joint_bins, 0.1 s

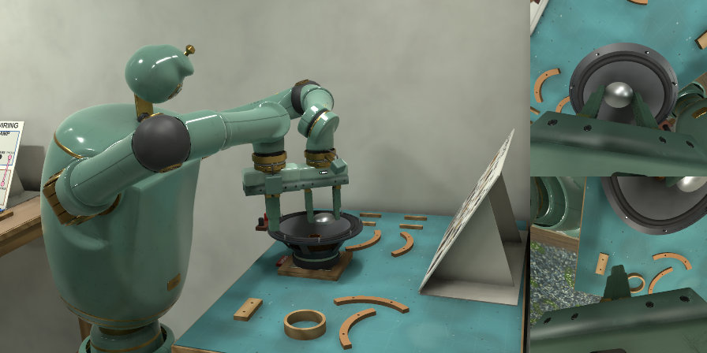R joints 133 23 -101 109 -97 99 111, 452 -58 165, 0 -1 -100, 86 51 0, 0. L joints 124 29 -100 103 138 -103 45, 506 103 133, 1 0 -100, -86 -51 -1, 49. Torso joints 190. Base. Camera 939 -1210 616, -38 88 -27, 92 38 -7

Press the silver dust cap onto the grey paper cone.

128 128 128 128 128 128 128 0 127 132 127 135 124 131 131 89 128 128 128 128
